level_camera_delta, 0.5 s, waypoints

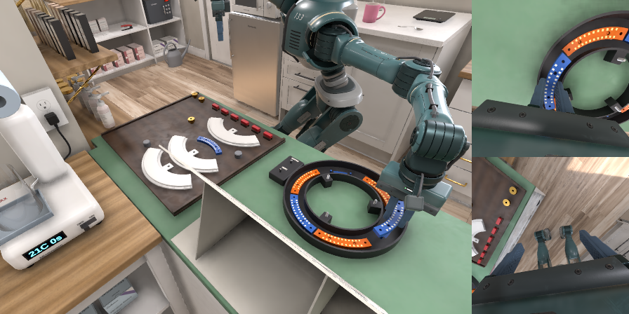R -79 325 1159, 0 100 0, -4 0 100, 110. L 322 499 358, 0 100 -1, -70 1 72, 20. Base. Camera 559, -3 65 76, 100 5 0

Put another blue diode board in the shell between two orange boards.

L500513500500500500490 B501500500
